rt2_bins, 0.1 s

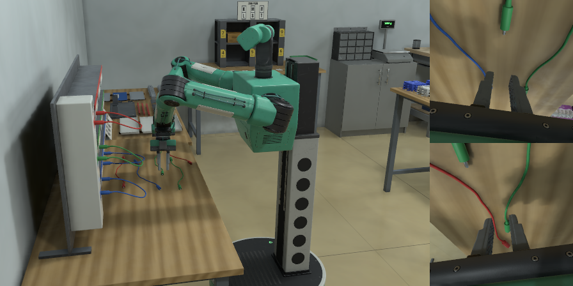R 467 -322 56, 1 -40 -92, 100 2 0, 24. L 492 -4 60, 5 39 -92, -99 11 -1, 24. Base. Camera 625 1832 822, -18 -92 -33, -98 19 0

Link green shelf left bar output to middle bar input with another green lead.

0 128 128 128 128 128 128 200 128 128 128 128 128 128 199 129 113 128
